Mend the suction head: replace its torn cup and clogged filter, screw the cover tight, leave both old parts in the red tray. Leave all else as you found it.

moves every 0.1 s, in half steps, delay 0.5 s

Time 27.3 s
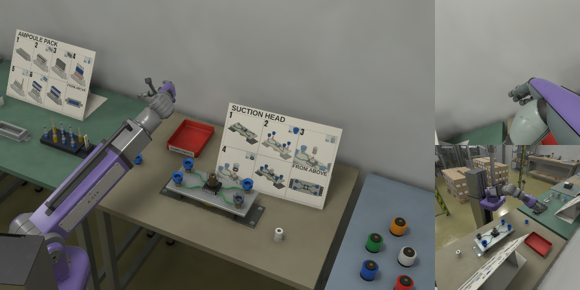C540 R448771650438544564572500570093t515490622i521603619m504605623r487605619l472601598e445763580

hold
R500496500
R500488500e502490501
R498476499e500478500
R498466499e498466499
R499456497e500458500
R501446498e500448500
R501446498e502448501
R500450500e501452503
R498454499e500456500
R498452499e500454500
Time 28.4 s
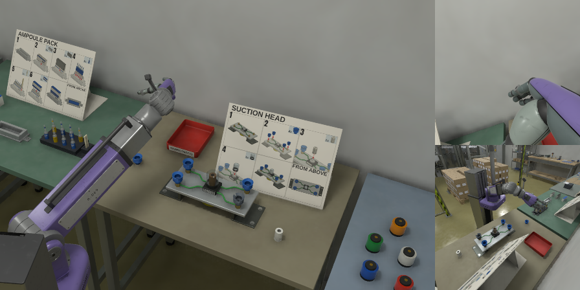C540 R448767650438544564572500570093t515490622i521603619m504605623r487605619l472601598e445758580

R498452499e500452500
R500452500e500452500
R500452500e500452500
R501450498e500450500
R499450497e500452500
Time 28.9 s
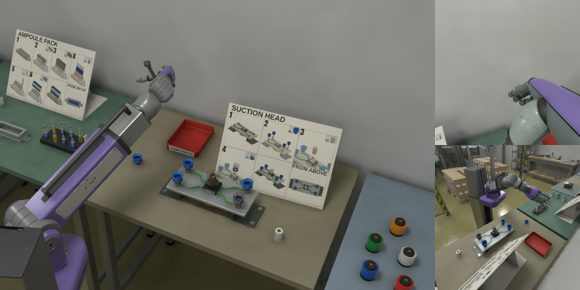C540 R448754650438544564572500570093t515490622i521603619m504605623r487605619l472601598e445746580

R499450497e500452500
R500452500e499452502
R500452500e500452500
R500452500e501454503
R498452499e500454500
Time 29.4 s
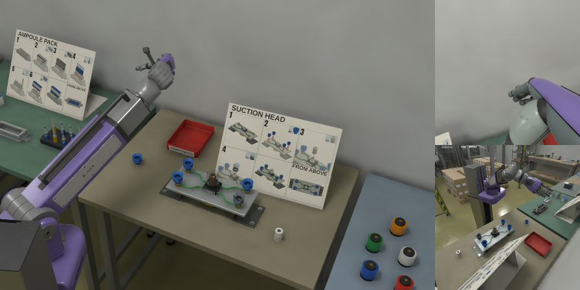C540 R448741650438545564572500570093t515490622i521603619m504605623r487605619l472601598e445733580

R498454499e500456500
R499462497e500462500
R501470498e500470500
R501482498
R500492500
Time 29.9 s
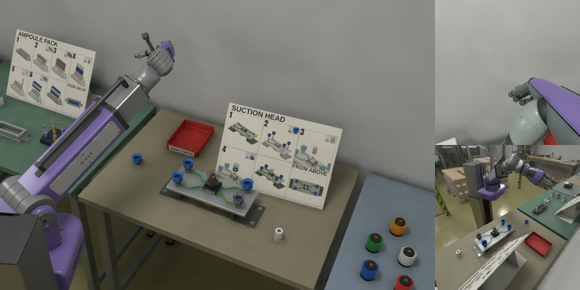C540 R448730650438545564572500570093t515490622i521603619m504605623r487605619l472601598e445721580

hold
hold
hold
hold
Ri501500500r500496501
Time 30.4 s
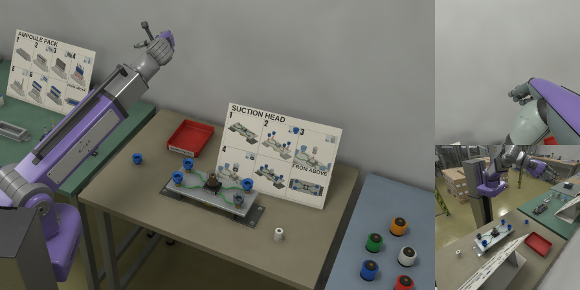C540 R448720650438544564572500570093t515490622i521603619m504605623r487605619l472601598e445712580

Rm501500500r500473503l501488505
Ri502500500m502500500r501446490l504462505
Rr503439468l508441489
Rr504456457l508447470
Rr502481472
Rr501495490l503491484
Rr500499497
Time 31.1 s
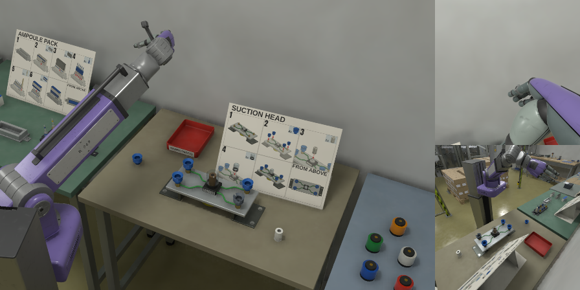C540 R448720650438544564572500570093t515490622i522603619m504605623r487602620l472601599e445712580

R503502495500502500500t500503500i500498501m500497500r501498495l502499495
R512510486496508500500t500506500i500495502m500494500
R526520473493516501500t500509500i500492502m500491500r500499497
R540530460487524502500t500510500i500490503m500490500
R550540450485530503500t500511500i500491502m500489500
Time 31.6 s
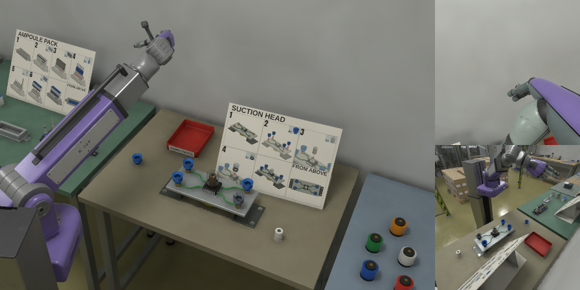C540 R448720650438544564572500570093t515490622i523603619m506605623r491533583l480534577e445712580

R555546446483532502500t500505500i500493502m500495500
R556548444481534501500t500503500i500495501m500495500
R557546442481536501500t500502500
R557548442481536501500
R557548442481536501500t499500500i500502500
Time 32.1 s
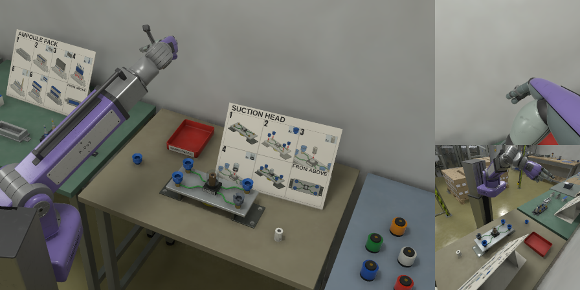C540 R453724645444547568578503562082t515499622i523595622m506596623r491531578l482532571e444714576

R554548443480536503500t500511499i500496500m500493499r500499497l501500498
R553548440480536503500t500501500i500501500m501499500r500500499l501500500
R553546440479536500500t500505500i500499500m500498500
R551548439479536500500t500496500i500501500m500503500
R549548440480536503500m500502500
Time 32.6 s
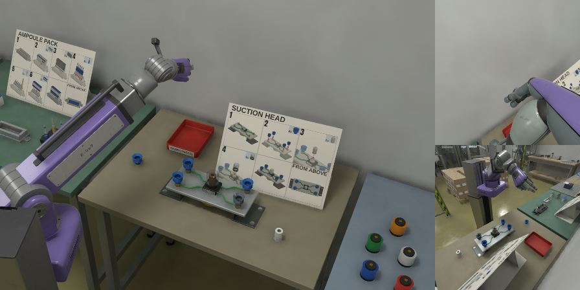C540 R469737631465557574593513535066t515506622i523587623m506588623r491531578l482532571e444718567

R548548437480536503500
R546548436481536501500
R544550435479536500500
R543550434478538502500
R543548434480536503500
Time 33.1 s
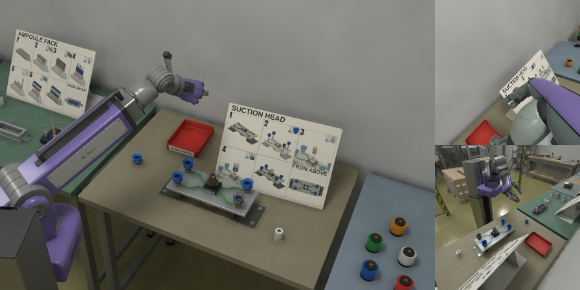C540 R484750616486569571598518502060t515511622i523587623m506585623r491531578l482532570e444723562

R541548433480536503500
R539550432480536503500
R539550432479538500500
R537548431479538500500
R537548429480536503500
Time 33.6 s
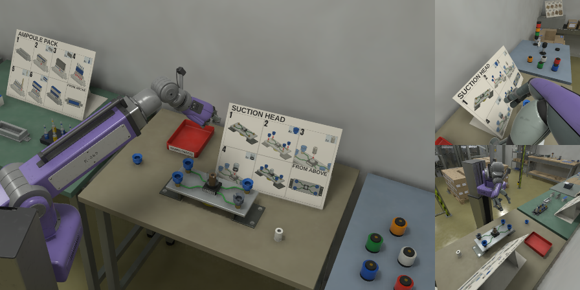C540 R496763599506579560593517468064t515508622i523587623m506587623r491531578l482532570e447729561

R537550429480536503500
R536554431480536503500
R534562434480536503500
R532574438483532502500
R526586453486524501500
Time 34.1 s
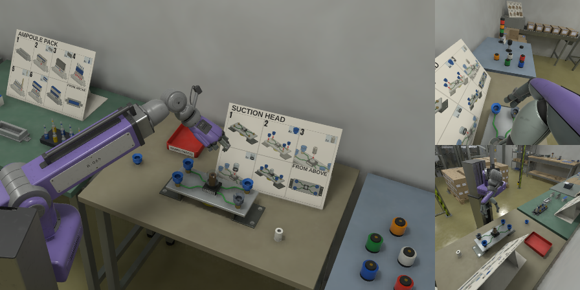C540 R506775583520587545580512441064t515508622i523587623m506587623r491531578l482532570e453737560

R517586468490516501500
R507568483495510502500
R502544492
R498520499
hold
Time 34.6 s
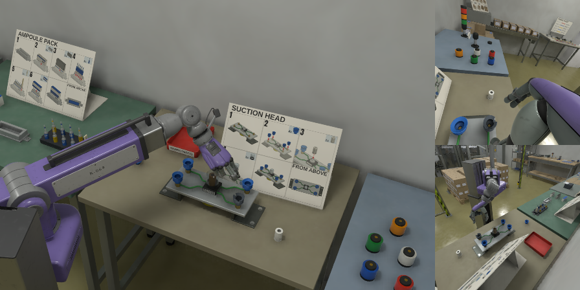C540 R517792563528594521556502417064t515508622i523587623m506587623r491531578l482532570e463749560

hold
R500500500
Ri500502500m500499500
R506508506t500504500i500498500m500495500
R514518512
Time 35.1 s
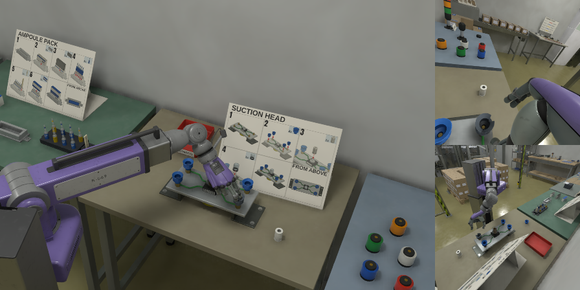C540 R519807558529595514549498413064t515508622i523587623m506587623r491531578l482532570e466761561

R517530514t500504500i500497500m500495500
R517536511t500503500i500497500
R514540508
R512540507t500502500i500497500
R511536504t500502500
R509530505i500498500
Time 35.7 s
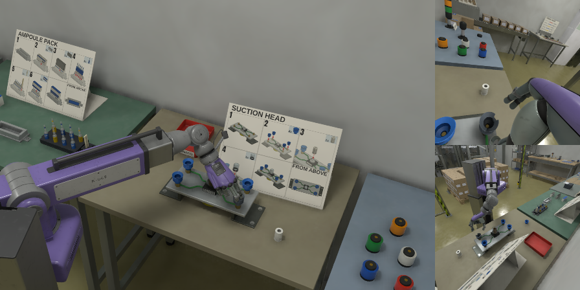C540 R521810560529595514549498413058t515511622i523585623m506582623r491531578l482532570e468763562

R505518503t500504500m500496500r500500499
Rt500498500i500502500m500499500r499500500
Rt500499500i500499500r499500500
Rt500507499i500497500m500497499r500500498l501500499
Rt501518496i500492499m500492498r501499496l501499496
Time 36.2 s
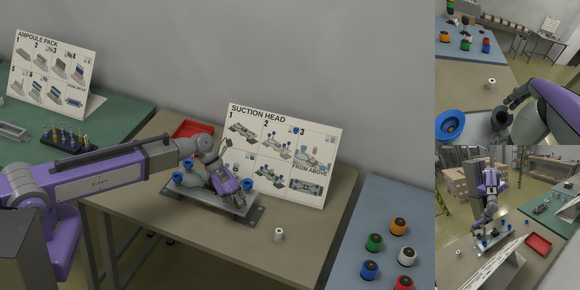C540 R525820562529595514549498413051t515515622i523581623m506581623r491531578l482532570e472771564

Rt500498500i500502500m500502500r501500500l500500501
Rt499493501i500502500m500504501r500500501
Rt499489502m500506501
R498498499t500496501
Rm500501500
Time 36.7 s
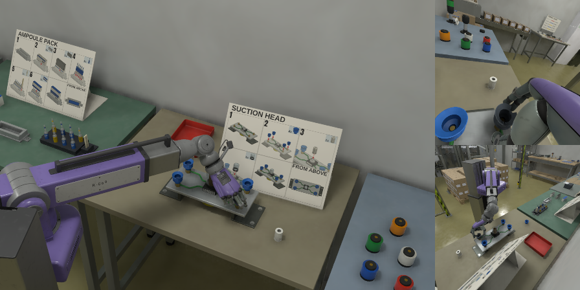C540 R525822562529595514549498413048t515517622i523580623m506578623r491531578l482532570e473773564

hold
hold
Rt500504500i500498500m500498500
Rt500505500i500496500m500495500
hold
Ri500495500m500495500
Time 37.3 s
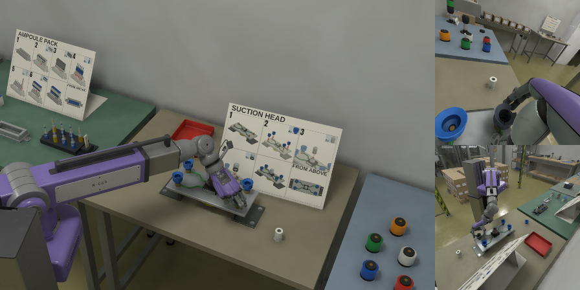C540 R525822562529595514549498413050t515515622i523580623m506580623r491531578l481532571e472773564

Ri500494500m500495500
Rt500502500i500494500m500495500
Rt500504500i500494500m500495500
Rt500505500i500499500m500495500
Rt500505500m500498500
R499498502t500506500m500501500
Rt501511497i500490499m500494498r500500499l501500499
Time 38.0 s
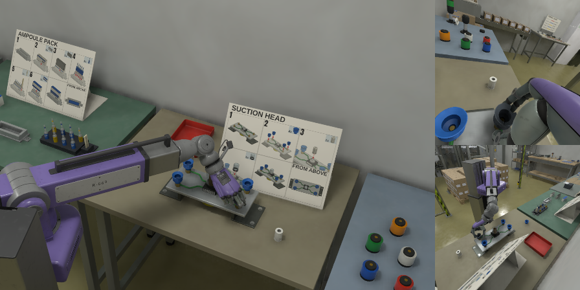C540 R525822562529595514549498413039t515520622i523573623m506573623r491531578l481532571e472773564

Rt502524491i499482496m500486495r500499496l502500497
Rt504535483i497476493m499479491l502499496
Rr500499496l502499496
R499492502t505535484i497478494m499482493r500499496l502499496
R497482501r500499496l501499496
R497468501r500499496l501499496
R497462501r500499496l501500496
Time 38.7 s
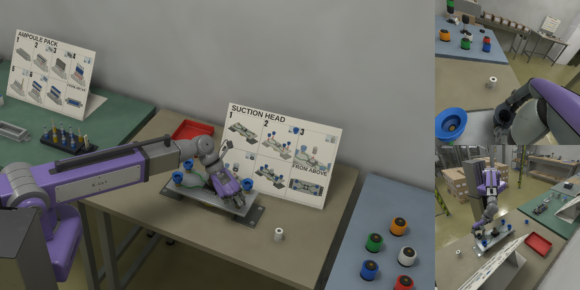C540 R525822562529595514549498413029t515525622i524569623m506568623r491531576l482532568e473773564

R499452502m500485494r500499496
R494436506498498499500r500499496l501500498
R486424517499494497500r500499496l500500498
R470420538501488498500
R454432559501484498500
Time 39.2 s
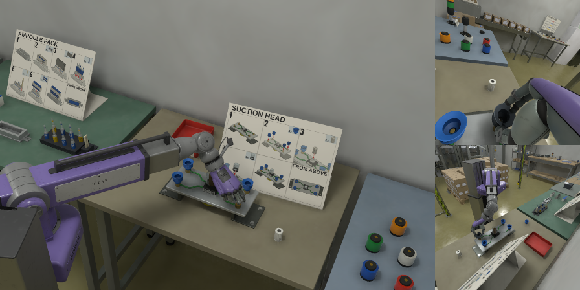C540 R525819562529595514549498413027t514526622i524569623m505566622r492529571l483530562e472771564

R439462578500478500500r500500497l500501499
R433492589500474500500
R433510593501472498500
R437518595503474499500
R439520599503472499500
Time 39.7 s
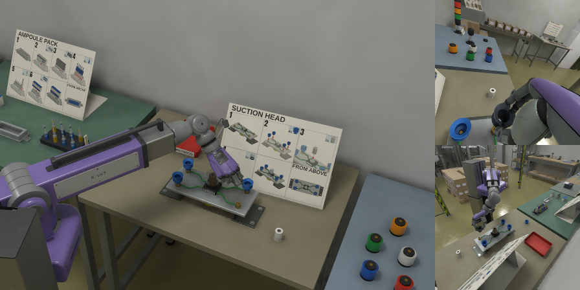C540 R521800568529594516554498416026t515526622i525569623m506565622r492528566l483530558e469758566

R445520602503472499500t506535484i496477493m500486494r500501498
R452520601503472499500
R456520606502472501500
R460520608502472501500
R465518611501472498500
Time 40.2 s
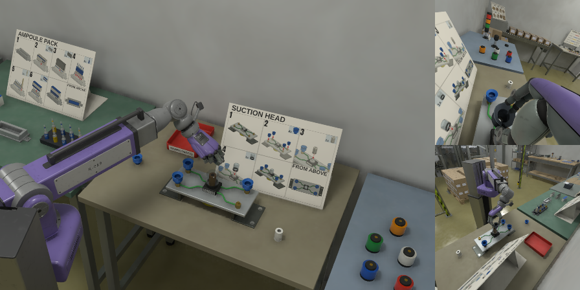C540 R504800591526594522571497430026t515526622i525569623m506565622r492528565l483531556e452756578

R470518609503472499500
R475518612503472499500
R480518612503472499500
R484516612503472499500
R486516613503472499500
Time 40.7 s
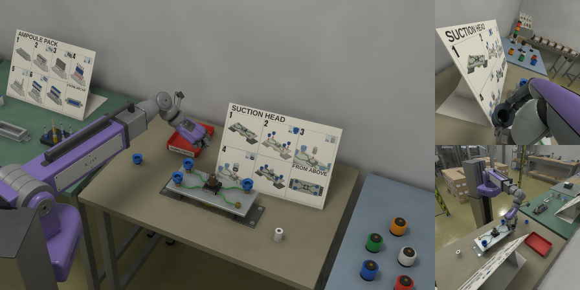C540 R492805618520594528586497449026t515526622i524569623m506565622r492529564l483531556e442760593

R489520612503474499500
R489528612501474498500
R493542601501476498500
R494560579503482499500
R497572551503488499500
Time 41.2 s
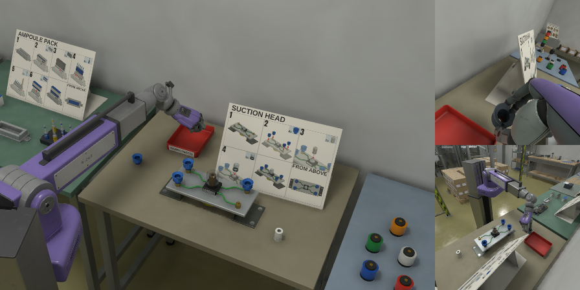C540 R486810647514593533596496472026t515526622i524569623m506565622r492529564l483531556e438764612

R498564524503492499500
R501544507
R500520500
Rt505529487i497480494m500490496
Rt505525490i497482495m500492497
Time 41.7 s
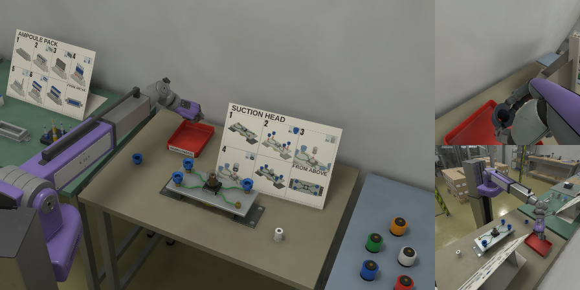C540 R483821672508593535599495490026t515526622i524569623m506565622r492529564l483531556e439773631

hold
Rt503525490
hold
hold
R502498496
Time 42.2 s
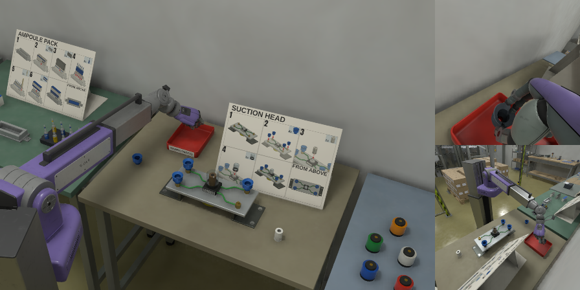C540 R483829675507593536600495493026t515526622i524569623m506565622r492529564l483531556e440781633

hold
hold
hold
R498516499
R496532498
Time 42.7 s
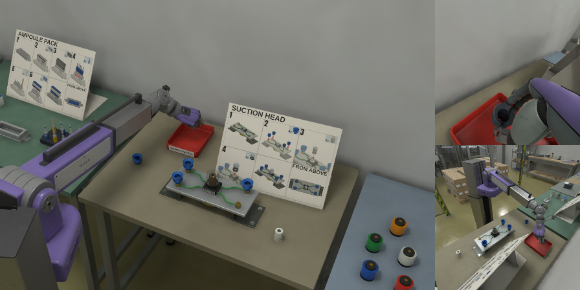C540 R483829675507593536600495493027t517526622i523569623m506565622r492529564l483531556e440781633

R496542498t501525491m500493498
R498542499
R500534500
R499524497
R499510497
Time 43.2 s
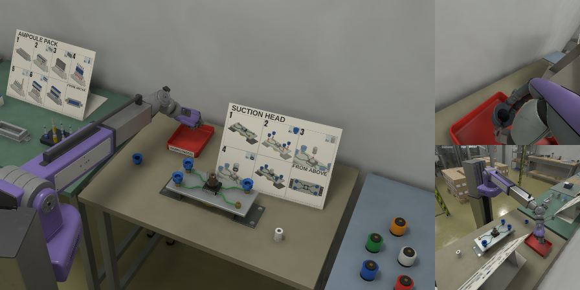C540 R483830674507593536600495493027t517526622i523569623m506565622r492529564l483531556e440782633

hold
R501500498499500502500t503526490i498481495m500491496
Rt503525491i498482496m500492497
Rt503526490i497481495m500491497
Rt503530488i497479494m500490496
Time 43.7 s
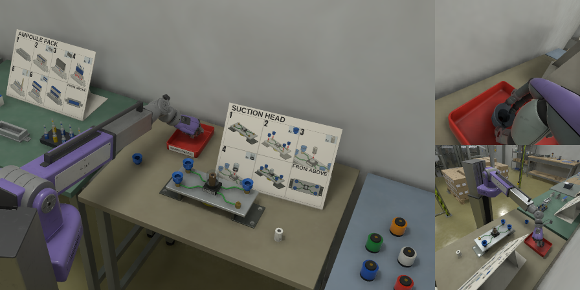C540 R483840674507593536600495493027t515526622i523569623m506566622r492529564l483531556e440791633

Rt501516495i498489498m500495498
Rt500499500i501500500m500500499r501500500
Ri500501500m500501500r500500499
Ri500501500m500501500r499500500
Rt500500499m500501500r499500500
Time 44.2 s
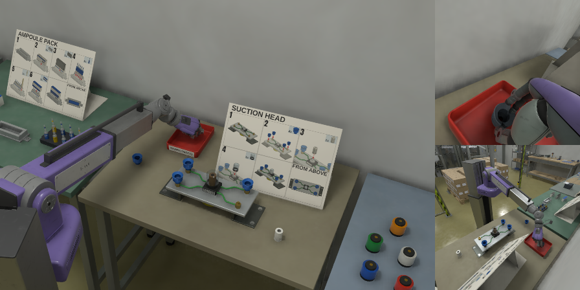C540 R483840674507593536600495493027t516526622i524569623m506566622r492529564l483531556e440791633

R498498499t500499500i500501500m500501500
Rt500495500i500505500m500506500r500500501
Rt500493500i500508499m500509500r500501507l500500502
Rt500492501i499509500m500511501r500501506l500500509
Rt500495500i499505500r499502509l500500510
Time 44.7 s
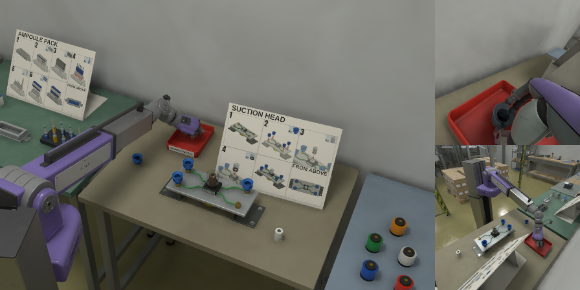C540 R483840674507593536600495493031t516524622i524571623m506567622r493529564l483531556e440791633

Rr499502508l500501509
Rr499501503l500500504
Rr500501503l500501502
Rl500501502
hold
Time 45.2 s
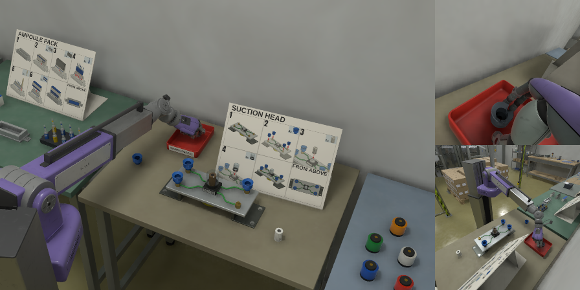C540 R483840674507593536600495493048t516516622i524580623m506578623r492529570l483531562e440791633

Rl500501503
Rm501501500
R501494498
R501478498m500501500
R499456497
R492428493
R483410486
R460416469
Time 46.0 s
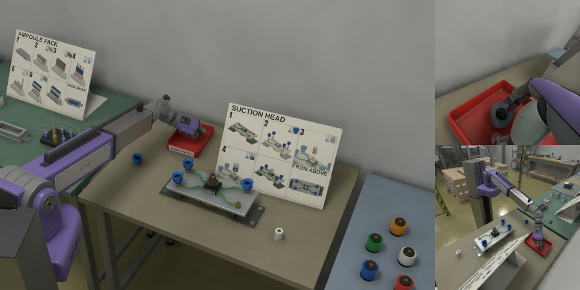C540 R483840674507593536600495493051t516515622i523581623m506580623r492532578l482532570e440791633

R436432449498502499500
R417460434496502500500
R408482430493502501500
R405494428488502500500
R407496429485500503500
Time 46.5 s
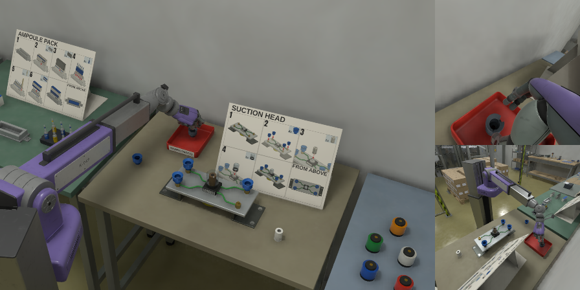C540 R481827673507593536600495493051t516515622i523581623m506581623r492532578l482532571e438780631

R408496430479500505500
R408496431476500507500
R408502431470502509500
R411514433467502510500
R428540447473500508500
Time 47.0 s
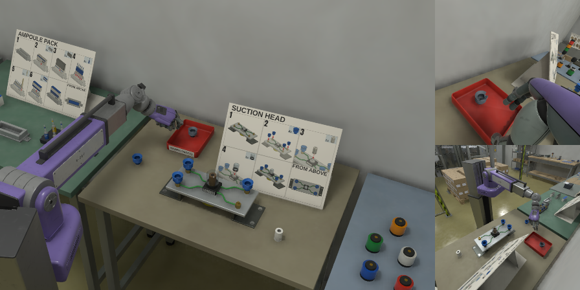C540 R459817656508595530599494492051t516515622i523581623m506581623r492532578l482532571e420771617

R448564462478500506500
R471566478485500506500
R488552489
R497528496
hold
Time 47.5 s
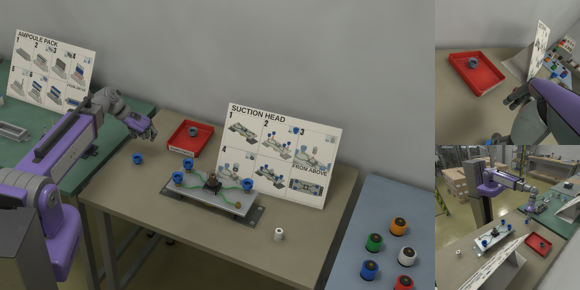C540 R435819637503600508600498492051t516515622i523581623m506581623r492532578l482532571e401768608

hold
hold
R503510499
R504522497
R504530497
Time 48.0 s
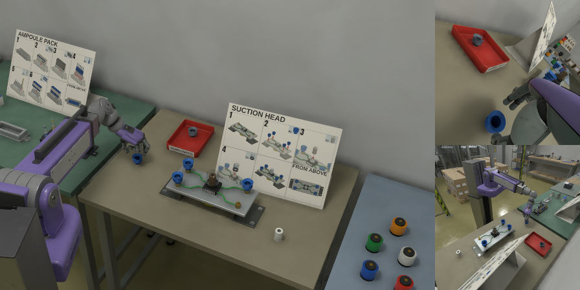C540 R430831633500600500600500492051t516515622i523581623m506581623r492532578l482532571e396777607

R501532498
R501528498
R501524498
R501514498
hold
hold
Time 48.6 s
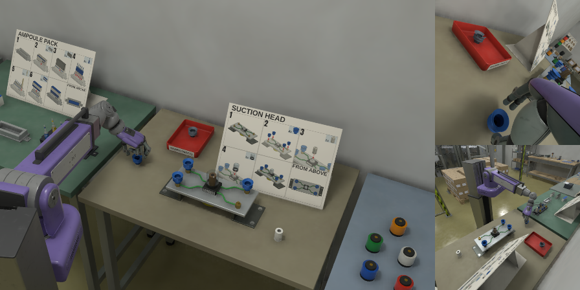C540 R430835633500600500600500492051t516515622i523581623m506581623r492532578l482532571e397781608

hold
Rt499502500i500499500m500496500
Rt499504500i500497500m500495500
Rm500495500
Ri500497500m500495500
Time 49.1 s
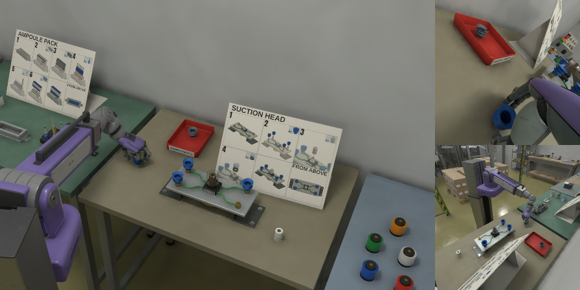C540 R430841633500600500600500492051t516515622i523581623m506581623r492532578l482532571e397785608

Ri500496500m500495500
Rt500501500i500495500m500495500
Rt500502500i500494500m500495500
Rt500504500i500493500m500495500
Ri500493500m500495500
Rt500504500i500493500m500495500
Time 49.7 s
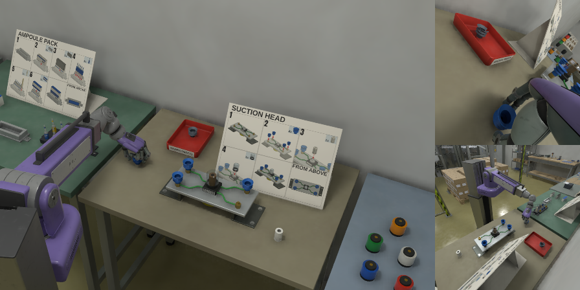C540 R430841633500600500600500492042t515518622i523578623m506574623r492532578l482532571e397785608

Rt500503499i500497499m500498499
Rt501509498i500496499m500497498r500499497l501500498
Rt501515496i499493498m500494497r500499496l501499496
Rt502516496i499492498r500499496l502499496
R500488500t501516496i499491498m500492497r500499496l502499496
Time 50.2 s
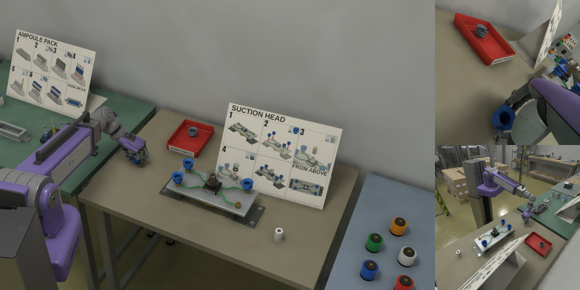C540 R430841633500600500600500492033t515521622i524569623m506567623r492532578l482532571e397785608

R500470500t501515497m500492498r500499496l501499496
R506448494t501514497r500499496l501499496
R516426488500502500500t501511498i499493499m500494499r500499496l501499496
R531416476500506500500t500509498i499494499r500499496l501500496
R551420462500510500500t500511497m499494498r500499496
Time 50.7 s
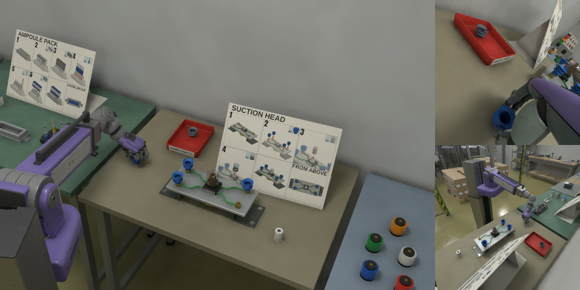C540 R430841633500600500600500492028t515523621i524567623m506566622r492531575l483531566e397785608

R567434448500512500500t501513496i499493498r500499496
R578452440500514500500t501514496m500493497r500499496l500501498
R585462437498516499500t501515496i499492498m500492497r500500496
R586464435499516497500
R586466433499516497500r500500497
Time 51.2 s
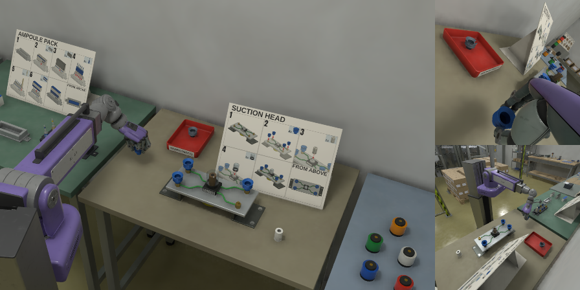C540 R435824630500600500599500489026t515524622i524565623m507565623r492529569l484530560e399773606

R586466433501518498500
R586466435500516500500
R586466435498516499500
R584468434498516499500
R586466435499516497500
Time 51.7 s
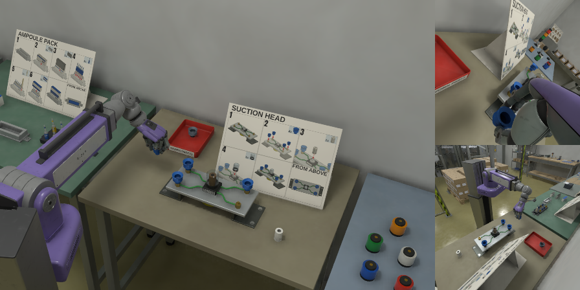C540 R455813615500600500597500477024t515525621i523565623m506564623r492529565l483531557e415763596

R585466437499516497500
R585466437498516499500
R584466434498516499500
R583466436499516497500
R583468436499516497500
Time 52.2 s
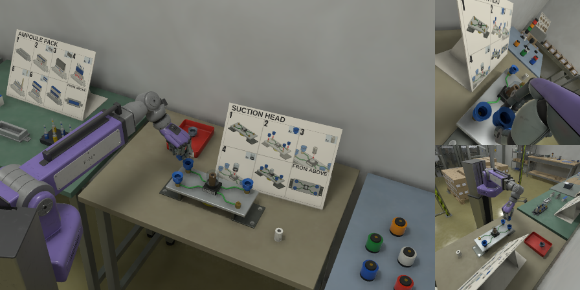C540 R475805600499600500593501464024t515525621i523565622m506564623r492528565l483531557e433756586

R585472437498516499500
R586484433498516499500
R586502435499516497500
R578530440499516497500
R565560451500514500500
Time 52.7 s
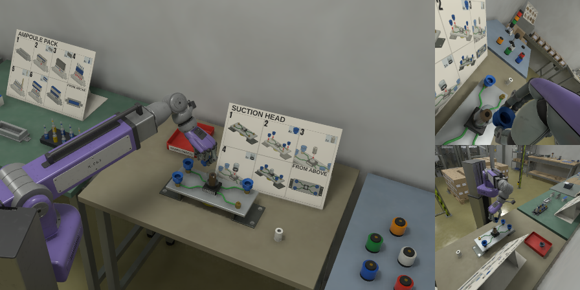C540 R499796582500600501587501450024t515525621i523564622m506564623r492528565l483531557e453749577

R547580464500508500500
R528590479499504497500t500514496r499501498
R512582491499502497500
R502562496
R498536499
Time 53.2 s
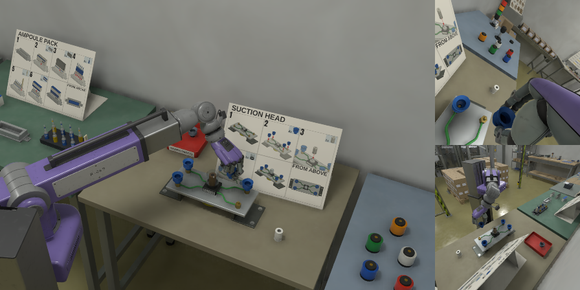C540 R521797566499600500579500439024t515525621i523564622m506564623r492528565l483531557e473748568

R497516501
Rt499510498i500495500m500495499
Rm500495498
Rm500494498
hold
